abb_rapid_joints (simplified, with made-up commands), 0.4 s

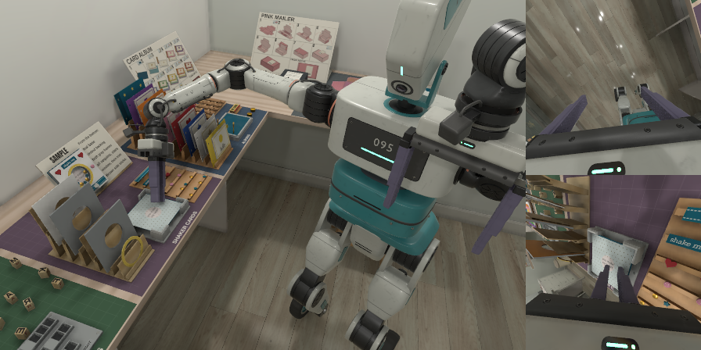R joints 95 91 -103 85 -54 61 45, 473 -481 896, 44 46 -77, -73 -31 -61, 19. L joints 156 27 -125 81 -36 104 -139, 398 187 1218, 0 0 -100, 0 -100 0, 128. Torso joints 312. Base. Camera 874 231 1603, -61 -49 -62, -65 75 4
T_ROB_R: MoveAbsJ [95.1,90.6,-102.7,84.8,-54.0,60.7,44.6], v10, fine, tool0;
T_ROB_R: g_MoveTo 19.0;
T_ROB_L: MoveAbsJ [156.1,27.2,-125.4,80.7,-36.1,103.6,-138.6], v10, fine, tool0;
T_ROB_L: g_MoveTo 128.0;
Set_torso [312.0];
Set_base [0.0,0.0,0.0];

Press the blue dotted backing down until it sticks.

T_ROB_R: MoveAbsJ [95.7,91.6,-101.3,86.8,-55.9,60.6,44.8], v30, fine, tool0;
T_ROB_R: g_MoveTo 19.6;
T_ROB_L: MoveAbsJ [156.1,27.2,-125.3,80.7,-36.0,103.7,-138.6], v10, fine, tool0;
Set_base [0.1,0.0,0.0];
